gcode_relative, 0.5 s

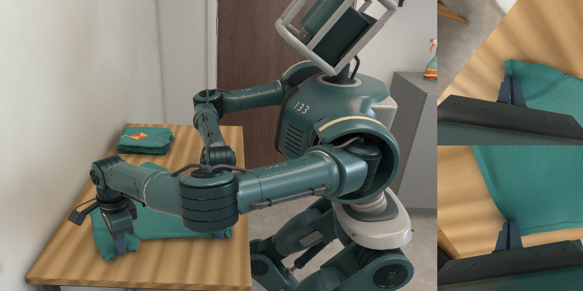R 303 139 774, -1 1 -100, -1 -100 -1, 4. L 536 205 775, 1 1 -100, 54 -84 0, 5. Base. Camera 284 824 1373, 3 -89 -46, -100 -4 1

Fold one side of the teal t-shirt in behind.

T1 G91 G1 X-0.7 Y-3.5 Z0.0 A0.0 B-0.3 C0.0 S5.8
T2 G91 G1 X2.3 Y-3.6 Z0.1 A0.1 B-0.1 C0.0 S6.4
